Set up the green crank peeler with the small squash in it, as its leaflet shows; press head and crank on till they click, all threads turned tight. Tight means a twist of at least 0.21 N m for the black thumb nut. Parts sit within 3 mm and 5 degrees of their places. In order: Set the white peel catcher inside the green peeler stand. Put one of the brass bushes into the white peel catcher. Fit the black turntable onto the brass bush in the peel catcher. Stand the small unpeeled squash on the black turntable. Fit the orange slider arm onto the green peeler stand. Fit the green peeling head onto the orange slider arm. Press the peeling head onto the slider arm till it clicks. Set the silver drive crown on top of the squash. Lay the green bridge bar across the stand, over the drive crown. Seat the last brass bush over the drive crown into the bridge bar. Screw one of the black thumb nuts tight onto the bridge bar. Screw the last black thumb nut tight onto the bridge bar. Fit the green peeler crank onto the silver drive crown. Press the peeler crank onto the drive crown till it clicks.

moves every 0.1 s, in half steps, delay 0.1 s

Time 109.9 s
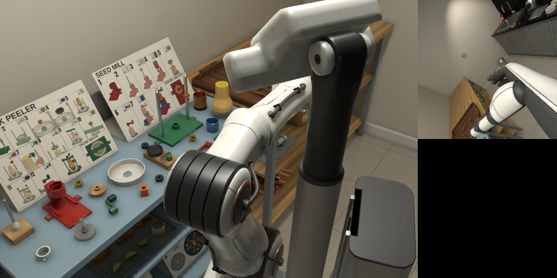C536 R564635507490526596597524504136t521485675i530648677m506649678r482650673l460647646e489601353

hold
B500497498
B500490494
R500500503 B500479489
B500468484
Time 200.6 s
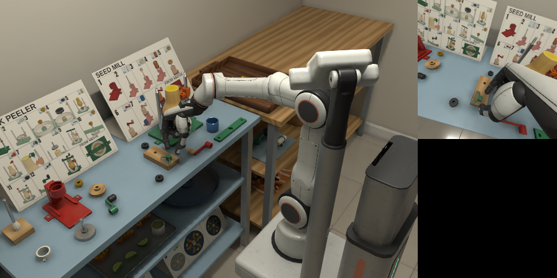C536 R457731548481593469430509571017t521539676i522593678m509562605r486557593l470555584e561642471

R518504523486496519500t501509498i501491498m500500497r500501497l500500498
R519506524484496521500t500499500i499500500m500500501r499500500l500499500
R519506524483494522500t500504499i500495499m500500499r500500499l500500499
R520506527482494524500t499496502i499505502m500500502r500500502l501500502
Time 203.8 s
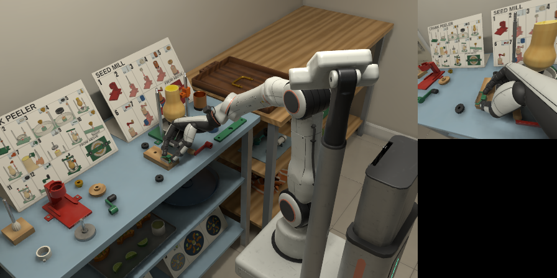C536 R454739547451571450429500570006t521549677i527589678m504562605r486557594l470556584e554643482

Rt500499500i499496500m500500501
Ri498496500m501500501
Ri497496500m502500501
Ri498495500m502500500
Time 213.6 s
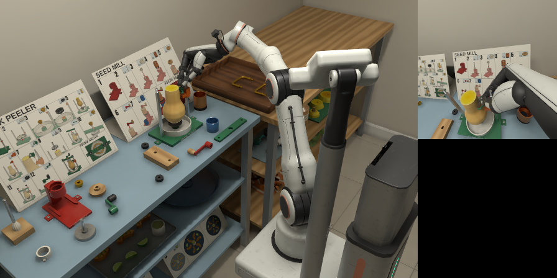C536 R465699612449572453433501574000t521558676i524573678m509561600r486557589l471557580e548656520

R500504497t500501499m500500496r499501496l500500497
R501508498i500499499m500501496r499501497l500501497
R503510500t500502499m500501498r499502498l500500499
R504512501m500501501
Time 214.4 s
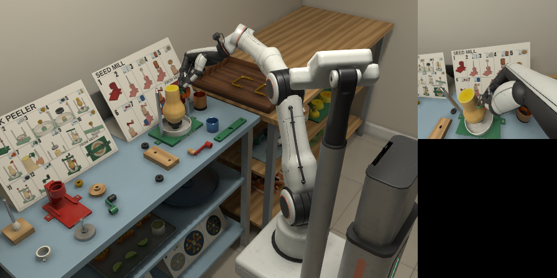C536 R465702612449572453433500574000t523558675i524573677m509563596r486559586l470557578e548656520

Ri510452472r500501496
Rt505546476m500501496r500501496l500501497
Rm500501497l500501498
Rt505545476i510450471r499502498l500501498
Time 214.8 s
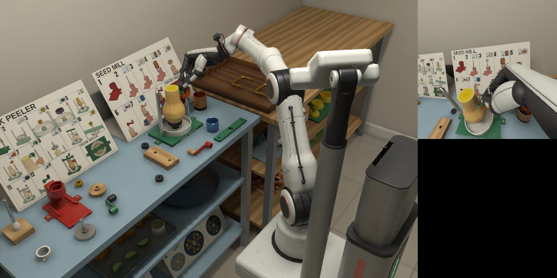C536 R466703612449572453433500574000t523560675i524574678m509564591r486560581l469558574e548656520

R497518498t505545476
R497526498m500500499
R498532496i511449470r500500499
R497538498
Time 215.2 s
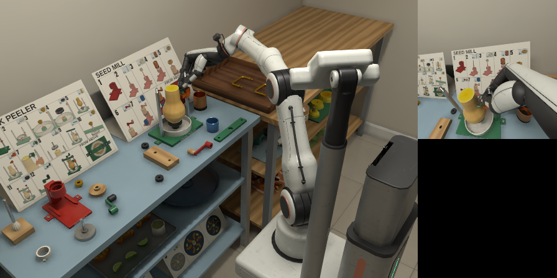C536 R465703612449572453433500574000t524561675i524574679m509564589r485561580l469559573e548656520

R497540498
R498534499
hold
hold
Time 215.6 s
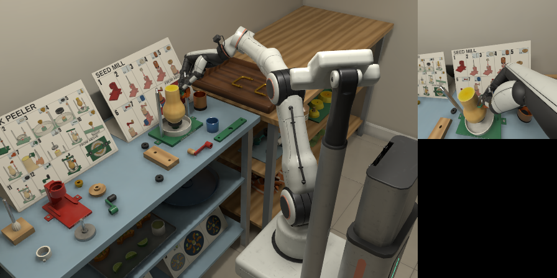C536 R465704612448572453432500574000t524560675i524574678m509564589r486561580l469559572e548656520

R497540500
R497548500
R498554503
R498560503
Ri510450470
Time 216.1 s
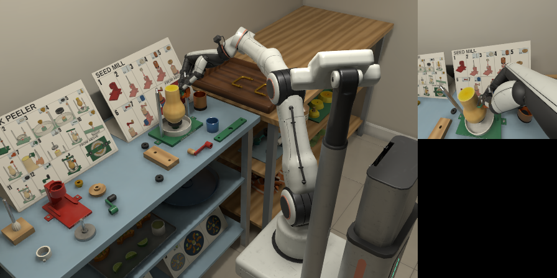C536 R465704612448571453432499574000t524560675i524573678m509564589r486561580l469559572e548656520

hold
R496560502
hold
R496558502
R496550502
R497540500
R497522500
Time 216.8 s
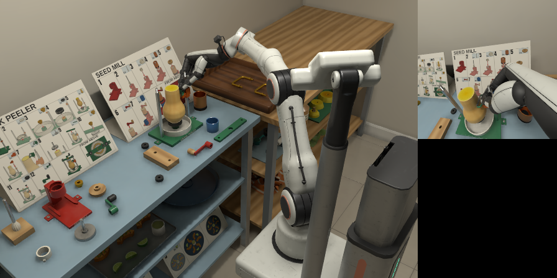C536 R465704612448571453432499574000t525560675i525573678m509564589r486561580l469559572e548657521

R497502500t503544477i509450471
R500492500t502531485i506465481m500499504r500499502l501499502
R500482500t500503497i501494495m500499508r500499506l501499505
R501474498t499483502i497519501m500496512r500495510l502496509
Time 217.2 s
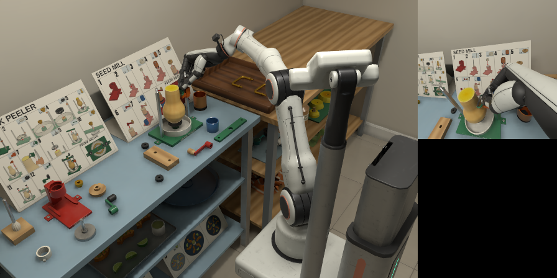C536 R465703612449572453432501574000t523560675i524574678m509563590r486561580l469559573e548657520

R501474496t499482501i497519500m500499512r500497511l501497509
R501480496m500498506
R501484498i499506500m500501503r500500503
Rm499501502r500500502l500500502
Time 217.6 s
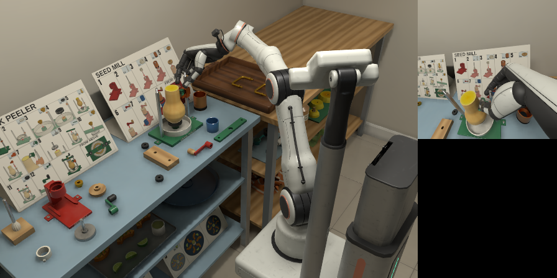C536 R465698612449572453433501574013t521542676i521591678m509561604r486557592l470555583e548656520

hold
hold
hold
R500486497500498500500
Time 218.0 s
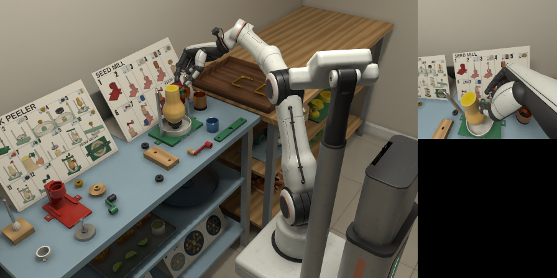C536 R465698612449572453433501574015t522541676i521593678m509562605r486557594l469555585e548656520

R500468497i501499500
R501442496500496500500
R499420494499494502500m499500500
R494406485499494502500
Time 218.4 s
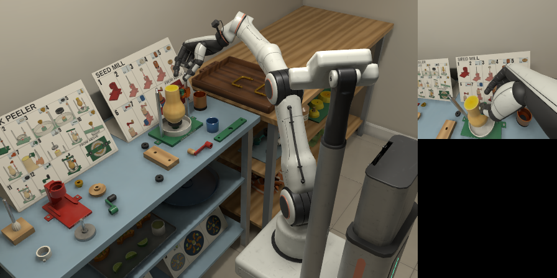C536 R465688612450572452431501572015t522541676i523592678m508562605r486557594l469555585e548657521

R487406470499492502500
R475416446499492502500
R464436428499492502500
R455460413499492502500
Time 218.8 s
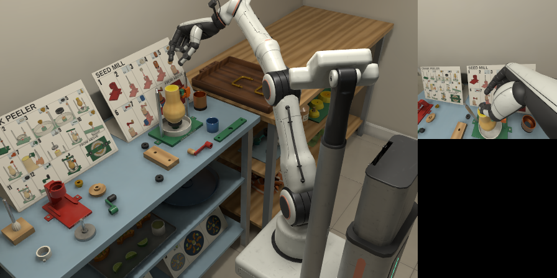C536 R461670604452571449427501569015t522541676i523592678m508562605r486557594l469555585e546658523

R453480407499492502500m499500500
R452492404497494500500
R454498405497494500500i501500500
R455498406499494502500m499500500
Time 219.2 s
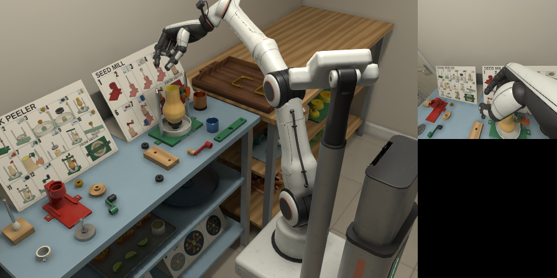C536 R450666583455570445424502565015t522541676i523592678m507562605r486557594l469555585e545651509

R454498405499494502500m498500500
R453498402500494500500i501501500
R454498405500494500500
R454498405499494502500m499500500
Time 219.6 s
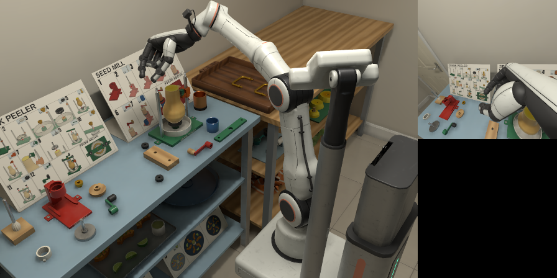C536 R440666563457570443421501561015t522541676i525591678m506562606r486557594l469555585e547646496

R454498405499494502500m499500500
R454498405499494502500i500501500
R453498407m498500500
R453498407499496502500i501501500
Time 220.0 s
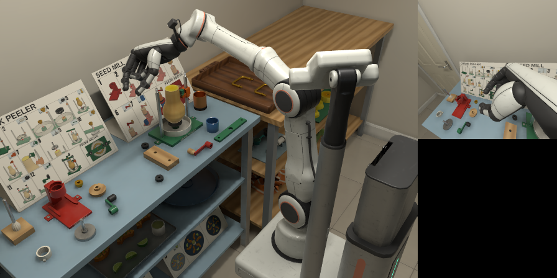C536 R428666539459569440418501558015t522541676i526591678m505562606r486557594l469555585e550643484

R455498406499494502500
R454500405499494502500m498500500
R454498408499494502500i501501500
R454498408499494502500m498500500
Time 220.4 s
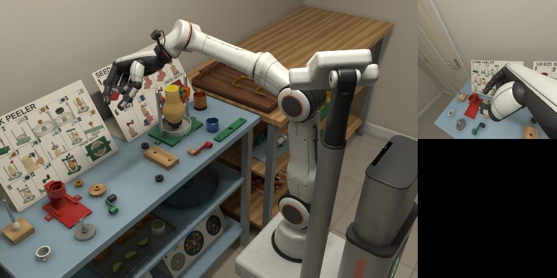C536 R419666521461568438416501554015t522541676i527591678m503562606r486557594l469555585e551643480

R454498405
R454500405499496502500i500501500m498500500
R454506408499494502500m498500500
R455526413499494502500i501501500
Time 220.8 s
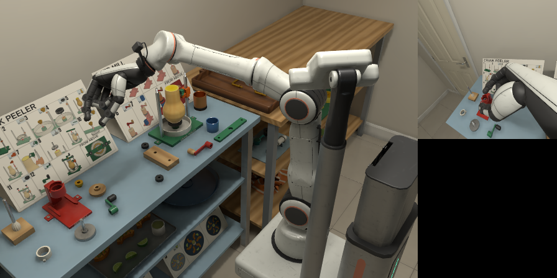C536 R408667500464568436414501550015t522541676i529591678m502562606r486557594l469555585e552642478

R459544421498494503500i500501500
R470568440498492503500
R480588460498492503500i499501500
R489602482498494503500
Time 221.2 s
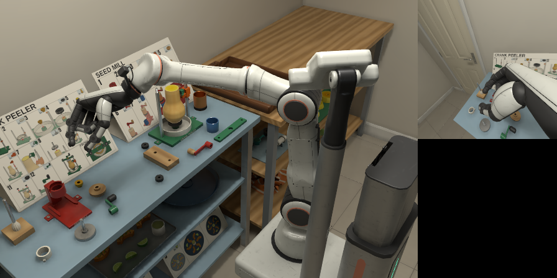C536 R400679484467567434411501545015t522541676i530591678m502562606r486557594l469555585e549643477

R496604495497496500500
R500608503497496500500
R502608504499494502500
R502606504499494502500
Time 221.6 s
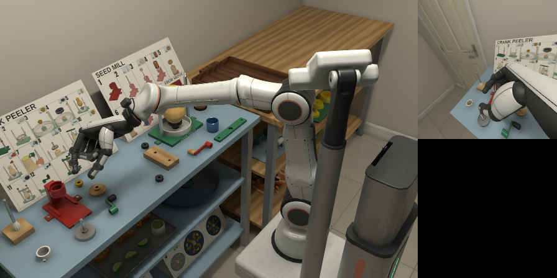C536 R399702482470566431409501541015t522541676i530591678m502562606r486557594l469555585e546643479

R503604502499496502500
R503598502497496500500
R503588502498496499500
R502562501500498500500
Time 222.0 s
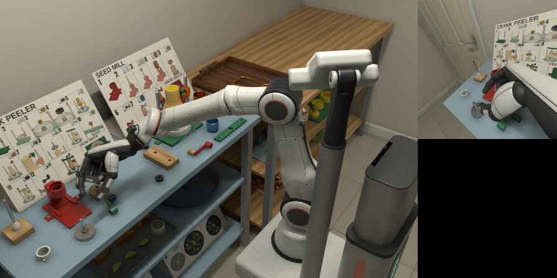C536 R399726482473565429407501536015t522541676i530591678m502562606r486557594l469555585e536646483

R503536500
R504516501
R502502501500500500500
R502498501
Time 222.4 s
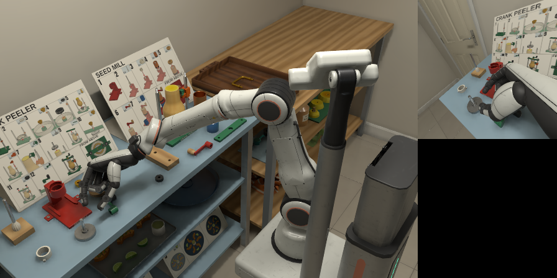C536 R399732482473565429407501536015t522541676i530591678m502562606r486557594l469555585e534646484

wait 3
Rt500499501i501503501
Rt499488503i503514503m498500511
Rt499469503i506530503m499513540
Rt500457501i509546500m500547564
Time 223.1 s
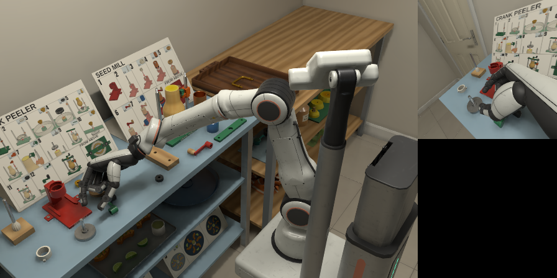C536 R399732482473565429407501536020t521538677i532596679m501562608r486557594l469555585e534646484

Rt501458497i506542496m497580558
Rt501472495i502526495m496563529
Ri498510497m505542506
Ri497502499m505517499
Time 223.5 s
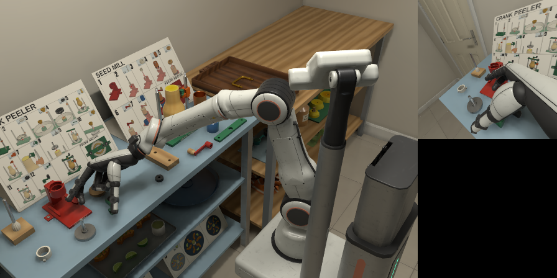C536 R399732482473565429407501536129t521489677i540646678m501632679r486557594l469555585e534646484

Ri498503499m505510500
Ri498503499
Ri497504498m502495500
Ri494503498m500466495
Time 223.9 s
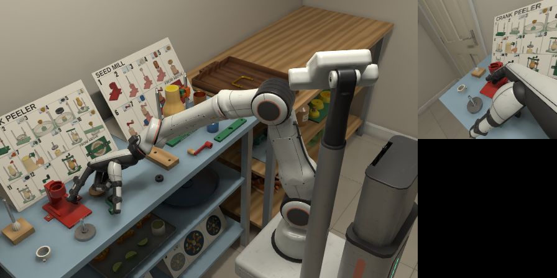C536 R399732482473565429407501536136t521484675i536645678m506650678r486557594l469555585e534646484

Ri491503498m499428470
Ri491505498m500427443
Ri493506497m503454439
Ri496505498m502483463
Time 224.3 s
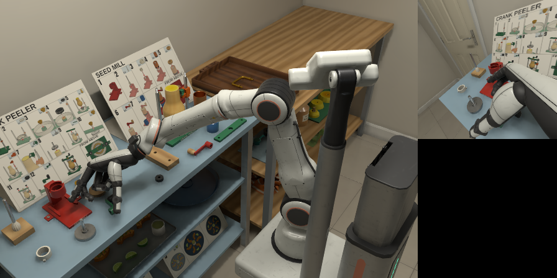C536 R399732482473565429407501536106t521484675i526643678m506579648r486557594l469555585e534646484

Rm501496487
Rm501498493
Ri499503499
hold
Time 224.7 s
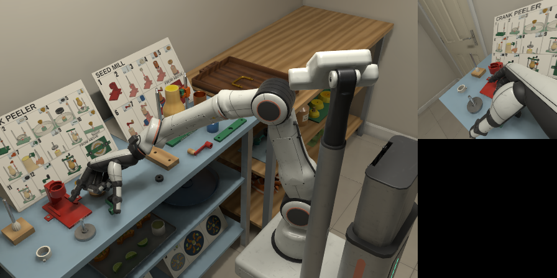C536 R399732482473565429407501536099t521484675i523647677m508563610r486557594l469555585e534646484

hold
hold
R498500489t500507502i500498501
R492502477t500513502i500493502
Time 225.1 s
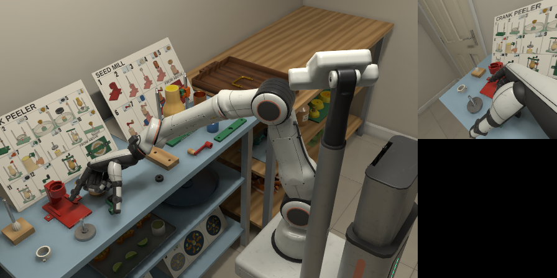C536 R399732482473565429407501536100t521484675i522649676m509562606r486557594l469555585e534646484

R486504462t500517501i500489501
R482506451i500489501
R482508451t500509500i500488500
R486510459i500494500
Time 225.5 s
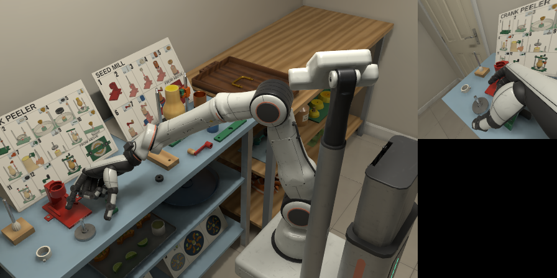C536 R396733474473565429407501536077t522501677i522637678m509562606r486557594l469555585e532647483

R490512473t500507500i500495500
R495512484i500495500
R499508492i499495500
Rt499504500i499495500
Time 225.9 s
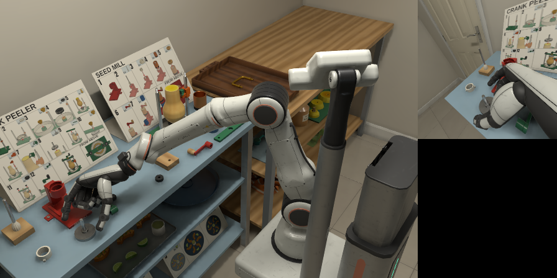C536 R393736467473565429407501536064t522509677i522627678m509562606r486557594l469555585e529648481

Rt500504500i500495500
Rt500504500i500495500
Rt500504500i500495500
Rt500504500i500495500
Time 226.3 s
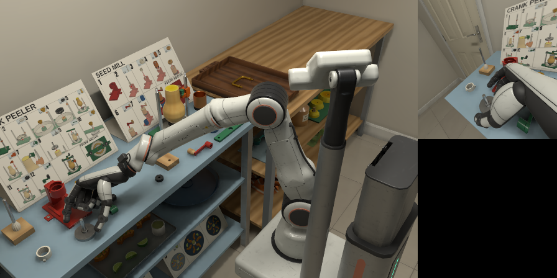C536 R393737467473565429407501536058t521513677i521622678m509562606r486557594l469555585e529648481

Rt500504500i500495500
Rt500504500i500495500
Rt500504500i500495500
Rt500504500i500495500
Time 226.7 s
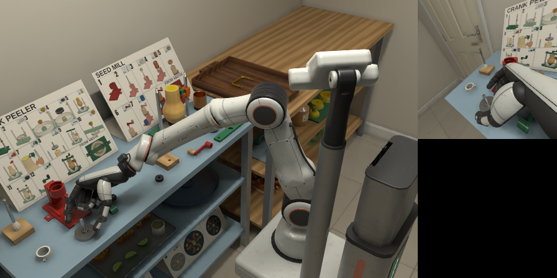C536 R393737467473565429407501536050t521518677i521616678m509562606r486557594l469555585e529648481

Rt500504500i500495500
Rt500504500i500495500
Rt500504500i500495500
Rt500504500i500495500
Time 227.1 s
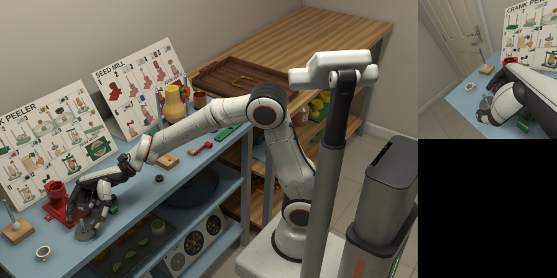C536 R393737467473565429407501536043t521522677i521610678m509562606r486557594l469555585e529648481

Rt500504500i500495500
Rt500505500i500495500
Rt500505500i500495500
Rt500505500i500495500
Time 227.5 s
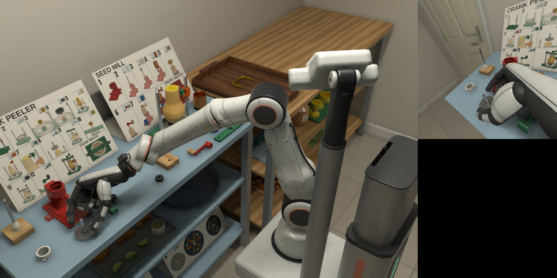C536 R393737467473565429407501536035t521527677i522604678m509562606r486557594l469555585e529648481

Rt500505500i500495500
Rt500504500i499495500
Rt500504500i499495500
Rt500504500i499494500
